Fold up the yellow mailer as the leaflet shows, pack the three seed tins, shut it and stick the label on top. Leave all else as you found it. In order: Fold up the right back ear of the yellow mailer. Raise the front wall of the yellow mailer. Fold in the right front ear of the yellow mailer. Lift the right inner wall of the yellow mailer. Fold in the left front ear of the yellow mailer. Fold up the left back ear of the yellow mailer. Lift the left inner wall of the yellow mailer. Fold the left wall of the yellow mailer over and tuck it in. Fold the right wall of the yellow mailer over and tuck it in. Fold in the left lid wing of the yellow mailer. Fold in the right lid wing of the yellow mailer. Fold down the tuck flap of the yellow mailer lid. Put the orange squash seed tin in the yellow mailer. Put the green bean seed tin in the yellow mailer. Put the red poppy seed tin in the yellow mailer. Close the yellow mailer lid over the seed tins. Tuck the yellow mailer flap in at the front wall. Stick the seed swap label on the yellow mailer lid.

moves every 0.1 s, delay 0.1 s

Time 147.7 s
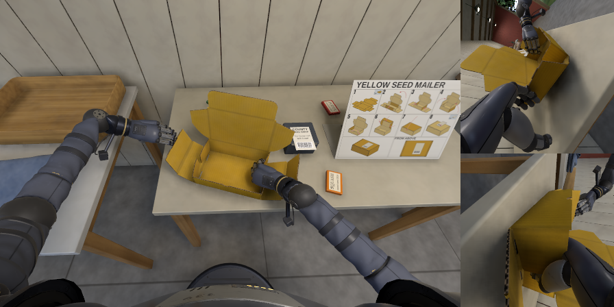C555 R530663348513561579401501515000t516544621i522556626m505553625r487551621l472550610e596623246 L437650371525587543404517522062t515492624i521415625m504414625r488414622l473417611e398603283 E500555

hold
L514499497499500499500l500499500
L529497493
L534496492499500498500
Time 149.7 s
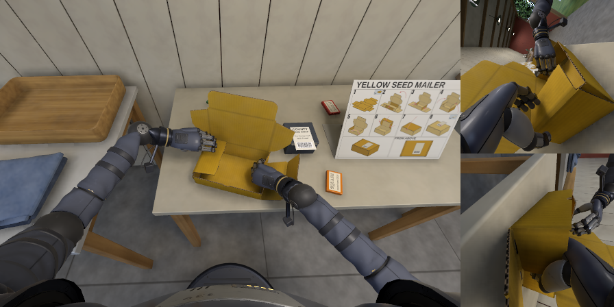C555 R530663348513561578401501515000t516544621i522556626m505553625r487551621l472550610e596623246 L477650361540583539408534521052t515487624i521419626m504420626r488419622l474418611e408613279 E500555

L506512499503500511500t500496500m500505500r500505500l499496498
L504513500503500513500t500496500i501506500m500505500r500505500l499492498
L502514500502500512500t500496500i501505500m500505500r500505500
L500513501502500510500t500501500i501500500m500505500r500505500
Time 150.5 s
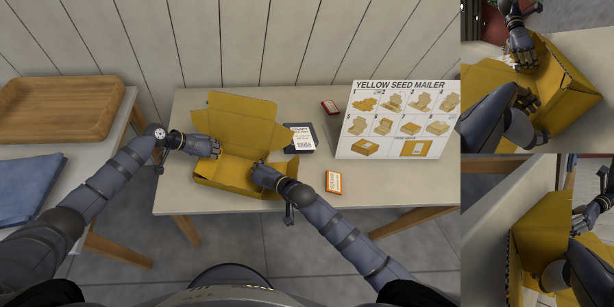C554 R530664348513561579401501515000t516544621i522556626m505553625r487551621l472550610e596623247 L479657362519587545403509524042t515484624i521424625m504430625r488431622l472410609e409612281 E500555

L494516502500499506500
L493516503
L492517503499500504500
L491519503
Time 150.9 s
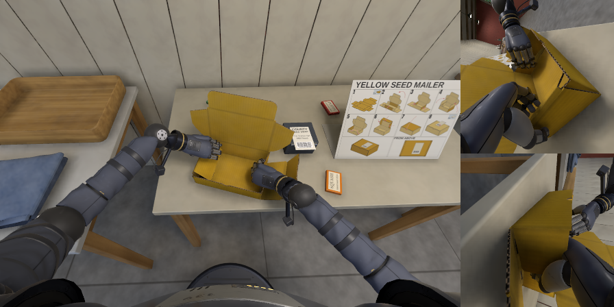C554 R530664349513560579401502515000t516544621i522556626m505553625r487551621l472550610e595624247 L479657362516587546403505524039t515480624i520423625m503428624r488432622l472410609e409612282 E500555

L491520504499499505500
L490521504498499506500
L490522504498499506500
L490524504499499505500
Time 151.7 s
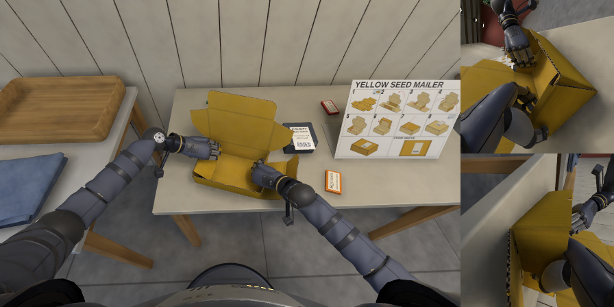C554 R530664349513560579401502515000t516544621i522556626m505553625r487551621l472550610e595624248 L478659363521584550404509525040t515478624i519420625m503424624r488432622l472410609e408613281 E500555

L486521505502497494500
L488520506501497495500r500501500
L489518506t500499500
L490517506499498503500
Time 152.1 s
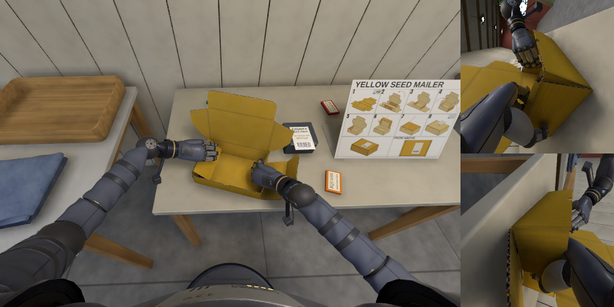C554 R530663349513560579401502515000t516544621i522556626m505553625r487551621l472550610e595624247 L477660363532578554406522524041t516476624i519417625m503422626r487430622l472410609e409616275 E500555

L490516506
hold
hold
L490516506498498503500
L490516506498498501500
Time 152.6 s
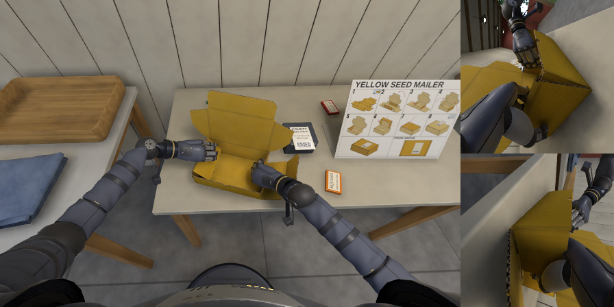C554 R530664349513560579401502515000t516544621i522556626m505553625r487551621l472550610e595624247 L476660363533578554406523524041t516475624i519417625m503421626r487430622l472410609e409617275 E500555

L490516506498498500500r500503499
L490516505498498500500
Lr500503499
Lr500502499
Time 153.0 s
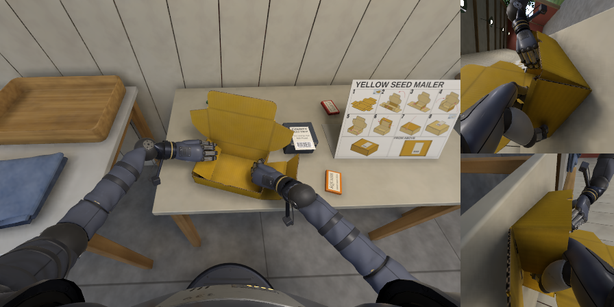C554 R530663349513560579401501515000t516544621i522556626m505553625r487551621l472550610e595624247 L476660363537576553407528524041t515475624i520417625m503421626r487429622l472410609e410617274 E500555

hold
hold
L492515506496499511500r501501500
L493515506493500518500
L492516506494499515500
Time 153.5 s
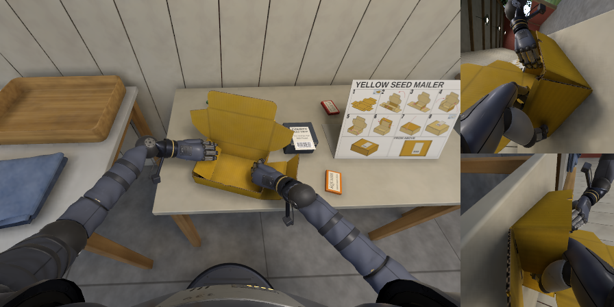C554 R530664349513560579401502515000t516544621i522556626m505553625r487551621l472550610e595624247 L477660363532580550406523524041t516475624i520417625m503421626r487429622l472410609e410616276 E500555

L492518505497499508500r500501500
hold
hold
Lr500501500
hold
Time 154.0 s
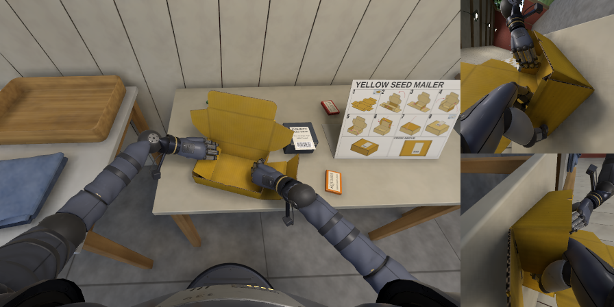C554 R530664349513560579401502515000t516544621i522556626m505553625r487551621l472550610e595624247 L477660363528583548405518525041t516475624i520417625m502421626r488429622l472410609e409614279 E500555

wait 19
L492515504i501511500
L494512504499499504500t500505501i501507501m502505500r500496500l500501500
L496509503499499502500t500513501i501501501m501497500r500492500
L497506502t500516500i501497500m501493499r500486500l500501500
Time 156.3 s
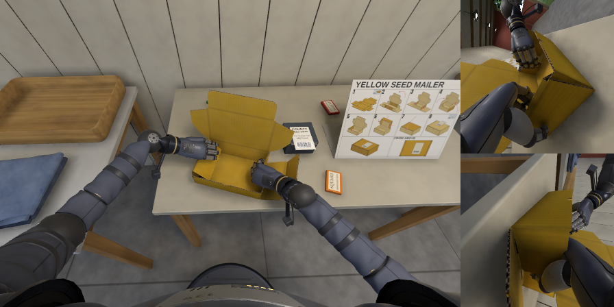C554 R530663349513560579401501515000t516544621i522556626m505553625r487551621l472550610e595624247 L477660363528583548405518525044t515478624i520417625m503421626r488427622l473411609e409614279 E500555

L499503502500500501500m501493499r500489500l500501500
L501498501i502500500r500493500
L501488500497500502500i502502500
L498477500494499502500m500501500
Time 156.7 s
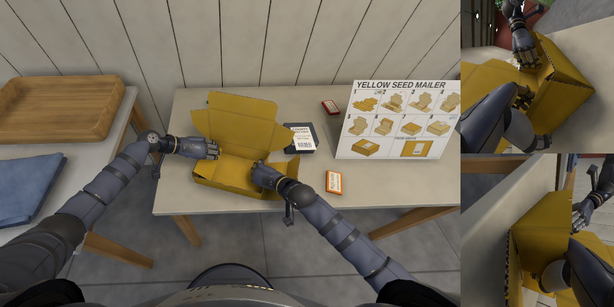C555 R530663348513560579401501515000t516544621i522556626m505553625r487550621l472550610e596624246 L477658362528584547405519525063t515491624i521413625m504414625r488415622l473412609e409614278 E500555

L491472503494499497500m500501500
L485472505495500493500i500502500
L478468507498500499500
L476466506499498507500
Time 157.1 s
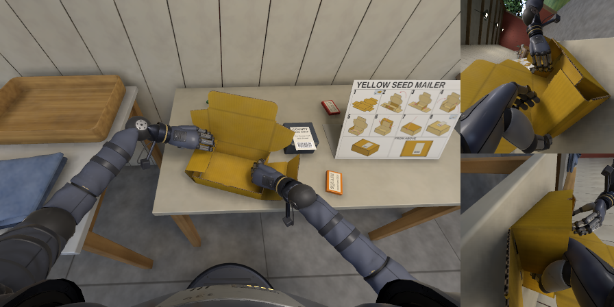C555 R530663348513560579401502515000t516544621i522556626m505553625r487550621l472550610e596624246 L472646363532586540406524522062t515492624i522415625m504414625r488414622l473412609e405610280 E500555

L482470497491489509500i499500500
L490478486482479507500
L494482482479475506500
L494483481478474506500
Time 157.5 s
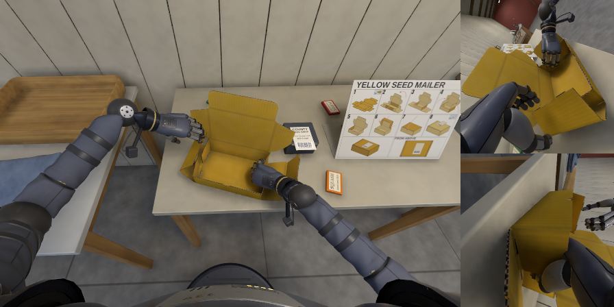C555 R530663348513560579401501515000t516544621i522556626m505553625r487550621l472550610e596624246 L464634359514595529401515498062t515492624i521415625m504414625r488414622l473412609e397603280 E500555

L494482482478474505500
L495484484479476505500
L497491490487485503500e495491504
hold
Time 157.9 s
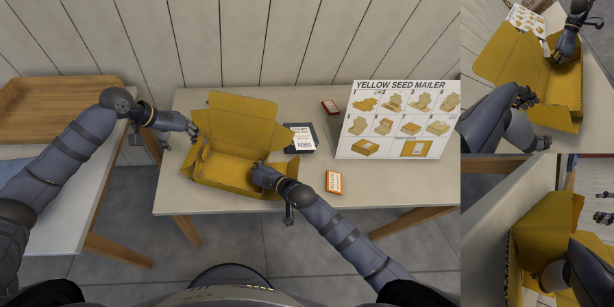C555 R530663348513560579401501515000t516544621i522556626m505553625r487550621l472550610e596624246 L461626350500600502408501460062t515492624i521415625m504414625r488414622l473412609e392598281 E500555

L500500501499499500500
hold
hold
L511504481502497497500
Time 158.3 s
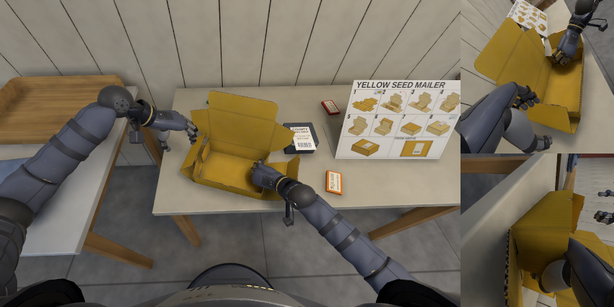C555 R530663348513560579401501515000t516544621i522556626m505553625r487550621l472550610e596624246 L461626350500600500409500458062t515492624i521415625m504414625r488414622l473412609e391597282 E500555

L521507461504493493500
L524508453504492492500
L525507455504493492500
L525508456504493492500
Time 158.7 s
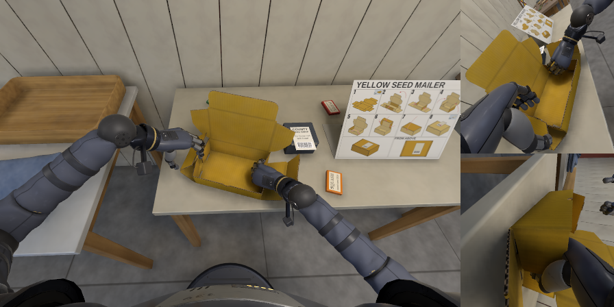C555 R530663348513560579401502515000t516544621i522556626m505553625r487550621l472550609e596624246 L470629334509599506414511450062t515492624i521415625m504414625r488414622l473412609e388601271 E500555

L526510457504492492500
L531516465504492493500
L537524475504493494500
L539528479504493495500
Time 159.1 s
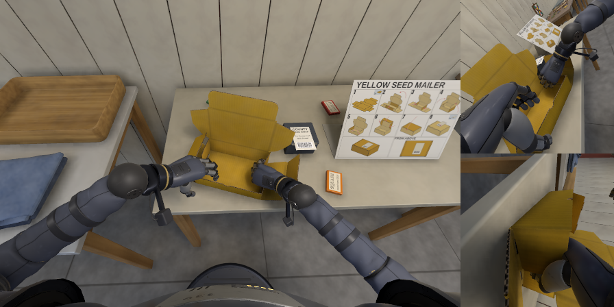C555 R530663348513560579401502515000t516544621i522556626m505553625r487550621l472550609e596624246 L483634317519597515423524441062t515492624i521415625m504414625r488414622l473412609e389609255 E500555

L539529480504492496500
L537530481503492496500
L534532483503494496500
L526539491503497498500
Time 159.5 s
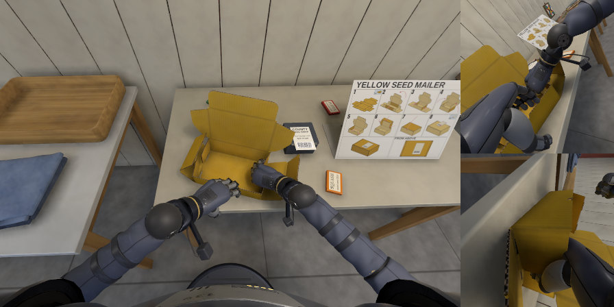C555 R530663348513560579401501515000t516544621i522556626m505553625r487550621l472550609e596624246 L500647308524595522432532434062t515492624i521415625m504414625r488414622l473412609e406623239 E500555

L517544499501499500500
L509531508
L505513513
R503511499500500499500 L503503511
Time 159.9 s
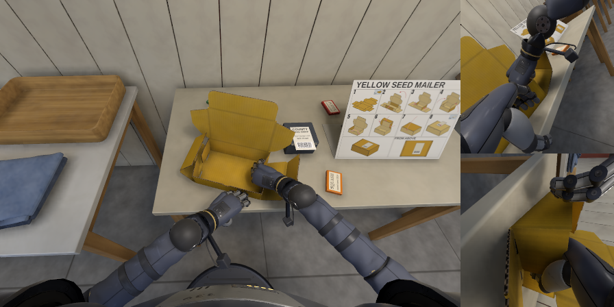C555 R530663348513560579401501515000t516544621i522556626m505553625r487550621l472550609e596624246 L507662308524594524433534434062t515492624i521415625m504414625r488414622l473412609e415627232 E500555

R504511499496500501500 L501500505
R505509500494500502500 L501499503
R506507500494500502500
R505507500496500501500 L501500504
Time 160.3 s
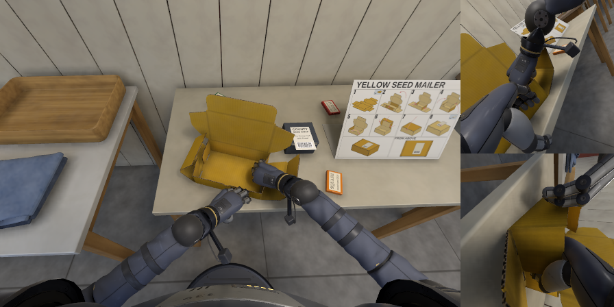C555 R531664348511567573401500515000t516544621i522556626m505553625r487550621l472550609e598622249 L508662311524594524433534434062t515492624i521415625m504414625r488415622l473412609e416628235 E500555

R504507500 L501500505
L501500505
R504507500 L502500505r500498499
L502500505
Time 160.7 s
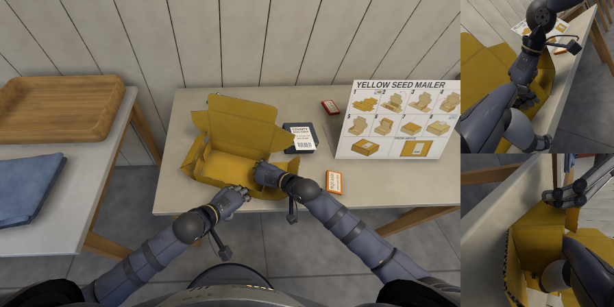C555 R532664348510568572401500515000t516544621i522556626m505553625r487550621l472550609e600621250 L508661312524594524433534434062t515492624i521415625m504414625r488415622l473413609e416628236 E500555

R504507499 L502500505
Lr499497500
R502507499 Ll500499500
hold
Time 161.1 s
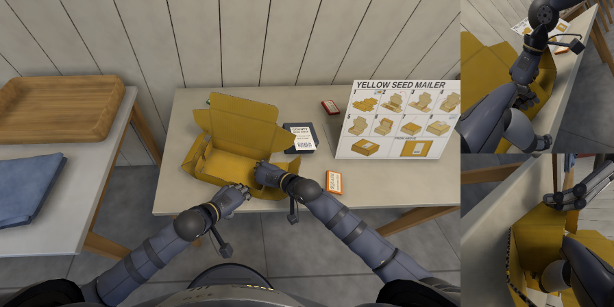C555 R532664348511568572401500515000t516544621i522556626m505553625r487550621l472550609e600621250 L508661313524594524434534434062t515492624i521415625m504414625r488415621l473413609e417628237 E500555

Lr499496500
hold
R501507498501500498500 L501500503r500496500
R501508498504500497500 L502500505
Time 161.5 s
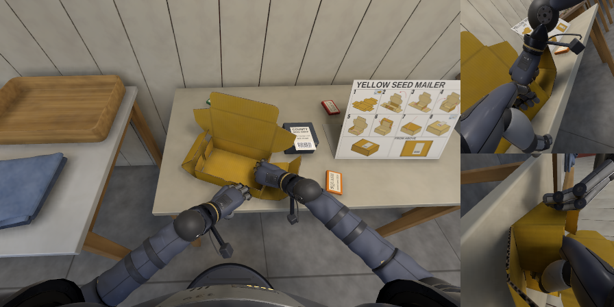C555 R532664348511568573401500515000t516544621i522556626m505553625r487550621l472550609e600621250 L508661313524594524434534434062t515492624i521415625m504414625r487415621l473412609e417628237 E500555

R500508497505500498500
R500509497505500497500
R500510496506499496500 Ll499500500
R500511495507499496500
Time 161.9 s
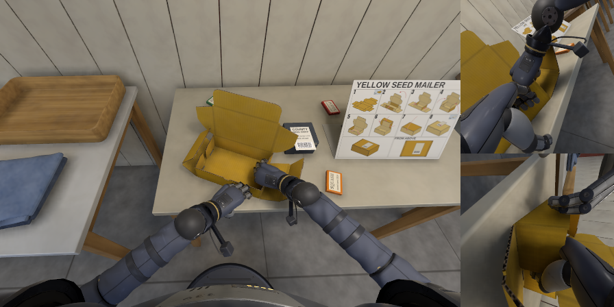C555 R532664348513563577401501515000t517544621i522556626m505552625r487550621l472549609e598622247 L508661314524594524434534434062t515492624i521415625m504414625r488415621l473412609e417628238 E500555

R500511495506500497500 Lr500495500
R500512495
hold
hold
L499500498r499495500
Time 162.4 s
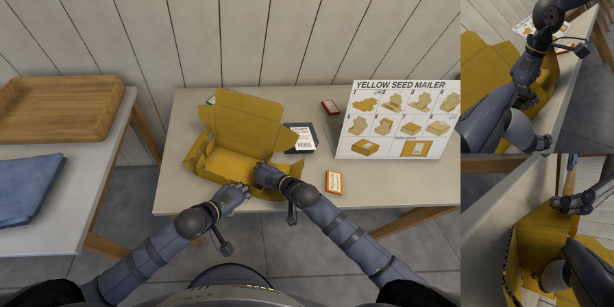C555 R533664348514561578401502516000t517544621i522556626m505552625r487549621l473549609e598622246 L508661314525594524434535434062t515492624i521415625m504414625r488415622l472412609e417628238 E500555

L498499493
L497498491
L494495491r500501500
L486480495500502500500r500503500
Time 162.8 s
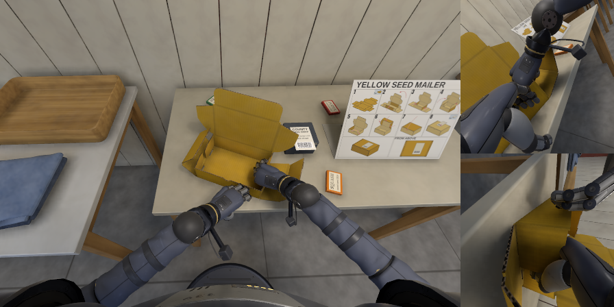C555 R532663348513561578401502516000t517544621i522556626m505552625r487550621l473549609e598622246 L508661311524594524434534434062t515492624i521415625m504414625r487410622l472412609e416628235 E500555

L478465501500505500500r500504500
L471464509499507502500
L467469517497508503500
L465473523496508504500
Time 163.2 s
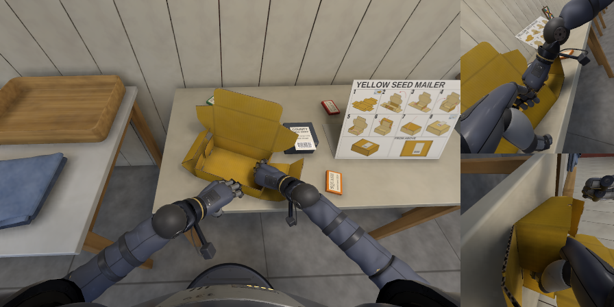C555 R532663348513561578401502515000t517544621i522556626m505552625r487550621l473549609e598622246 L499648311525594523429533438062t515492624i521415625m504414625r487413622l472412609e404622241 E500555

L464477527496509505500
L463478528496510505500
L463478529496509505500e474463528
L463478529496509505500e481468523
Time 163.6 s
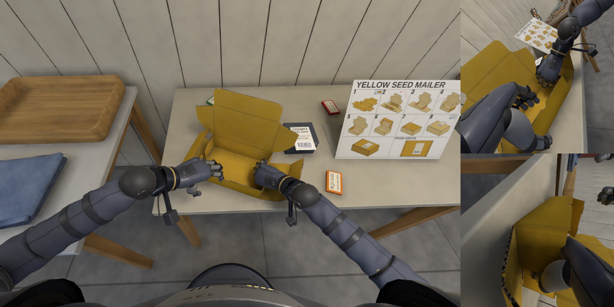C555 R532663348513561578401502515000t517544621i522556626m505552625r487550621l473549609e598622246 L482637322520597514419525447062t515492624i521415625m504414625r487414622l472412609e387606259 E500555

L467479526496509504500
L480487516498505502500
L494496505
L500500500
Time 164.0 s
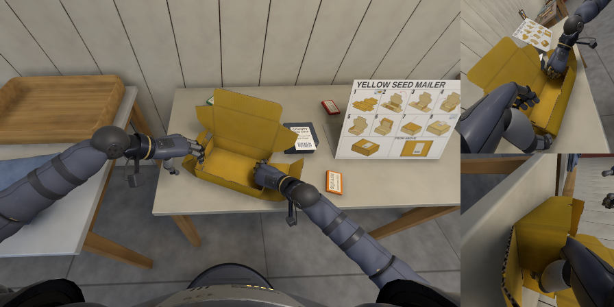C555 R532663348513561578401502515000t517544621i522556626m505552625r487550621l473549609e598622246 L469629332516598508412518456062t515492624i521415625m504414625r487414622l472412609e381595266 E500555

hold
L500501504501502501500
L496501519506509502500
R501512497505500497500 L491501535511517502500
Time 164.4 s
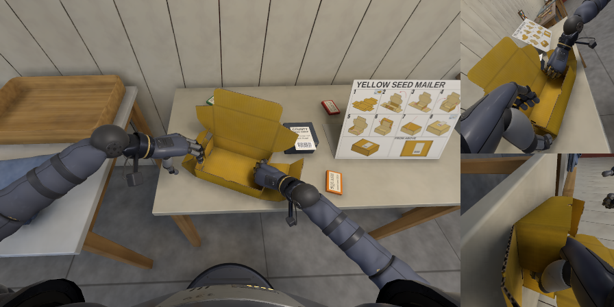C555 R532663348513561578401502515000t517544621i522556626m505552625r487550621l473549609e598622246 L468629332516598508412518456062t515492624i521415625m504414625r487414622l472412609e381595267 E500555

L489502543514520503500
L489503544515521503500
R501512497504500496500 L489502543515521503500
L489502543516521503500
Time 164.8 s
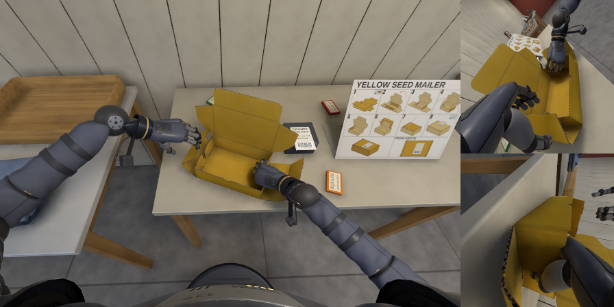C555 R532663348513561578401502515000t517544621i522556626m505552625r487550621l473549609e598622246 L464630350516596523403519488062t515492624i521415625m504414625r487414622l472412609e386595276 E500555

L489502544516521504500
R501512497505500497500 L489505542514520503500
L490517530510514501500
L492530517505507499500
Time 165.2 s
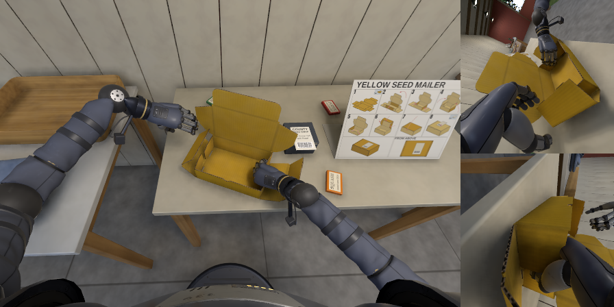C555 R532663348514561578401504515000t517544621i522556626m505552625r487550621l473549609e597623246 L459630367521591537403515519062t515492624i521415625m504414625r487414622l472412609e396595288 E500555

L497540507502503497500
L503541501500500495500
L513523496498499492500
L522503493496500490500
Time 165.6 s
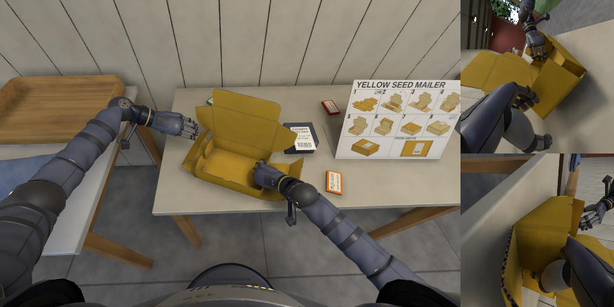C555 R532663348515561578401504515000t517544621i522556626m505552625r487550621l473549609e597623246 L458646373529587540406518530062t515492624i521415625m504414625r487414622l472412609e403600290 E500555

L526497491496500490500i500499500
L527499491497500491500
L528503491498500492500e508509496
L526505491498500493500
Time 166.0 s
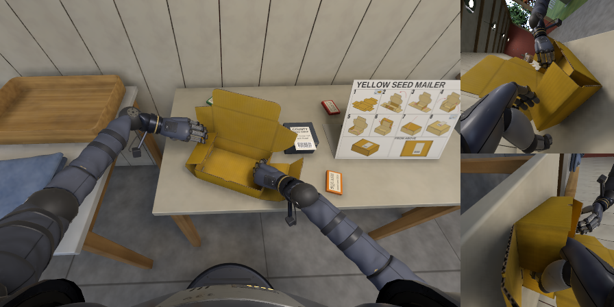C555 R532663348515561578401504515000t517544621i522556626m505552625r487550621l473549609e597623246 L469646370542583536410533528062t515492624i521415625m504414625r487414622l472412609e407605288 E500555

L516504494i501499501
hold
hold
L500501501t500499501i500501500
